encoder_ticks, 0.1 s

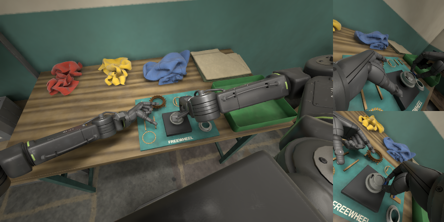R joints 81 68 -107 144 27 -80 99, 395 -215 88, 4 2 -100, 98 -20 3, 4, tips 13 28 104, 13 53 105, 5 37 61, -8 34 54, -18 33 49. L joints 64 28 -99 95 8 4 132, 444 -120 78, -40 -85 -35, -90 43 0, 61, tips 13 11 103, 13 -89 104, 5 -37 63, -8 -33 56, -18 -33 50. Torso joints 702. Base. Head -23 54. Camera 120 -29 562, 53 -23 -81, -39 -92 0
2968,2822,834,3687,2360,1140,3170,4,13,28,104,13,53,105,5,37,61,-8,34,54,-18,33,49,2775,2367,919,3130,2142,2090,3553,61,13,11,103,13,-89,104,5,-37,63,-8,-33,56,-18,-33,50,702,0,0,2048,1788,2667

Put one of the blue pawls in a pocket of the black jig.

2958,2823,829,3687,2340,1145,3177,2,13,29,104,13,51,105,5,37,60,-8,34,54,-17,33,49,2775,2367,919,3130,2142,2090,3553,61,13,10,103,13,-89,104,5,-37,63,-9,-33,56,-18,-33,50,702,0,0,2048,1788,2667
